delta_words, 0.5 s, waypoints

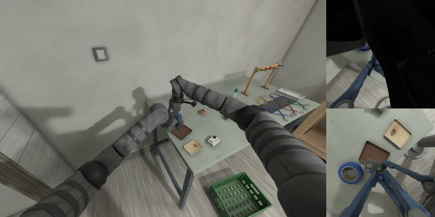R 78 524 560, 0 100 1, -18 0 -98, 15. L 76 550 545, 39 79 48, 78 -1 -62, 43. Camera 641, 0 60 80, 100 0 0

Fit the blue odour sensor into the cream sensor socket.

R down 6 close 15 L up 1 tipaway 0 close 10
